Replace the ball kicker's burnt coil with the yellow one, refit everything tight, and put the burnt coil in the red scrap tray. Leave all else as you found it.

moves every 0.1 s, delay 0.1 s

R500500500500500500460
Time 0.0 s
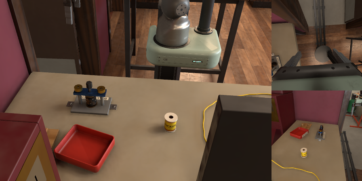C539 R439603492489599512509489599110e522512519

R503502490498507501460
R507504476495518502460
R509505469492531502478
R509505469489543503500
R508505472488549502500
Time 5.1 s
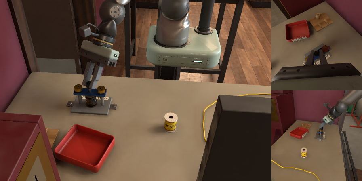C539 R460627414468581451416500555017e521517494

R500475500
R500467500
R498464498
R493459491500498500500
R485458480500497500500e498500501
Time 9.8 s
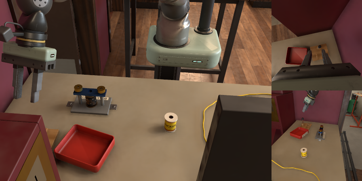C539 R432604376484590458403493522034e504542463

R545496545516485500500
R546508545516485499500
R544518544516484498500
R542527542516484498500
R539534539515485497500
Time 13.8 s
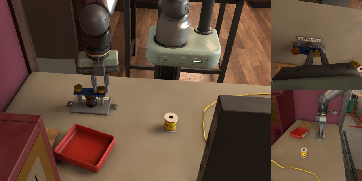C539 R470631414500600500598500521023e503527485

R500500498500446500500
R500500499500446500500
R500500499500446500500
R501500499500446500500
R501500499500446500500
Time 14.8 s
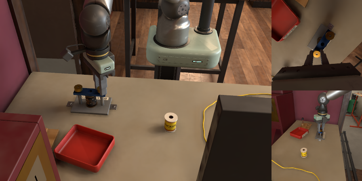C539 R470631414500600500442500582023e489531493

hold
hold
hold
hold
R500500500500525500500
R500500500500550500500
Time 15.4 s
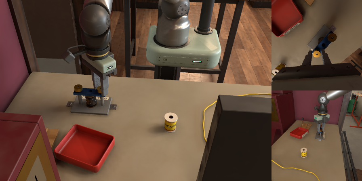C539 R470631414500600500440500580032e488532493

R501499500500558500500
R500500500500559500500
R500500500500559500500
R500500500500558500500
R500500500500558500500
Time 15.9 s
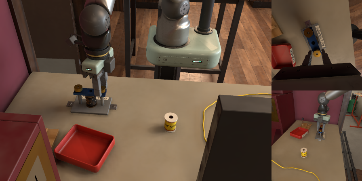C539 R470631414500600500546500589032e496528489

R500500500500559500500
R500500500500559500500
R500500500500558500500
R500500500500558500500
R500500500500558500500e509499495
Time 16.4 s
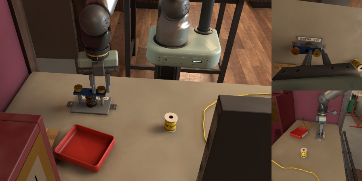C539 R470631414500600500600500498032e504527484

R500500500500558500500
R500500501500559500500
R501500500500559500500
R500500500500558500500
R499500500500558500500
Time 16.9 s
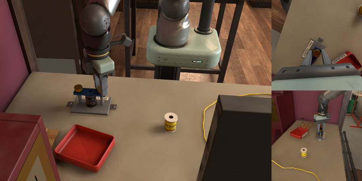C539 R470631414500600500541500409032e510526481

R500500500500558500500
R500501500500559500500
R500501500500558500500
R500500500500558500500
R500499500500558500500
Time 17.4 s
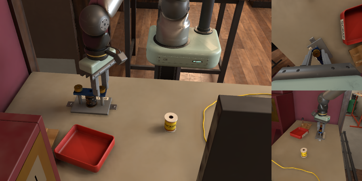C539 R470631414500600500428500431032e518527476

R500500500500559500500e510502494
R500500500500555500500
R500500500500539500500
R501500500500522500468
R500500500500509500500
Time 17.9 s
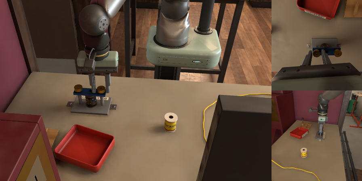C539 R470631414500600500400500508023e523528473

hold
hold
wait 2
R500500500500475500500
R500500500500450500500
R499500500500442500500
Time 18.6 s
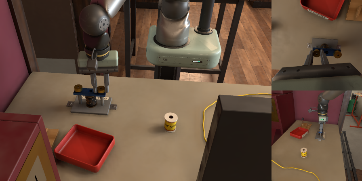C539 R470631414500600500401500483023e522528473

R499500500500442500500
R499500500500441500500
R499500500500441500500
R499500500500442500500
R499500500500442500500
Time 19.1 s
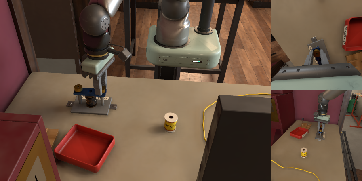C539 R470631414500600500472500404023e516527477

R499500500500442500500
R499500500500442500500e485500509
R499500500500441500500
R499500500500441500500
R499500499500442500500
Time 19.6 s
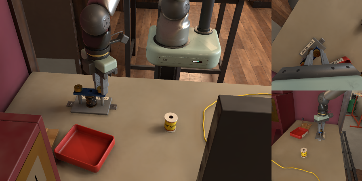C539 R470631414500600500575500433023e509526482

R499500499500442500500
R499500499500441500500
R499500499500441500500
R500500499500442500500
R500500499500442500500
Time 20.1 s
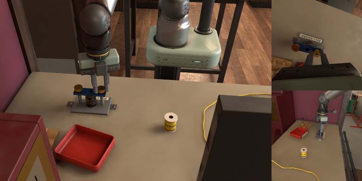C539 R470631414500600500592500538023e503527486

R500500499500441500500
R500500500500441500500
R500500500500441500500e482505508
R500500500501441500500
R500500500501442500500
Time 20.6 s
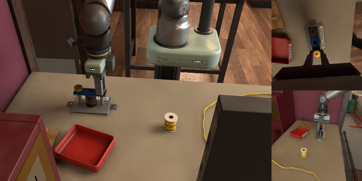C539 R470631414500600500505500600023e495529490

R500500500500445500500
R500500500500461500500
R500500500500479500510
R500500500500491500509
hold
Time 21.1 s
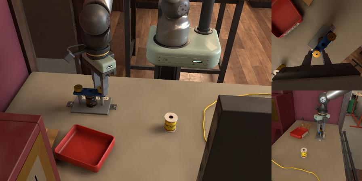C539 R470631414500600500437500578033e488531493

hold
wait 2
R500500500500525500500
R500500500500550500500
R500500500500557500500
R500500500500558500500
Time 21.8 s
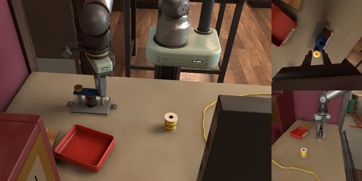C539 R470631414500600500469500595032e492530491

R500500500500559500500
R500500500500558500500
R500500500500558500500
R500500500500559500500
R500500500500559500500
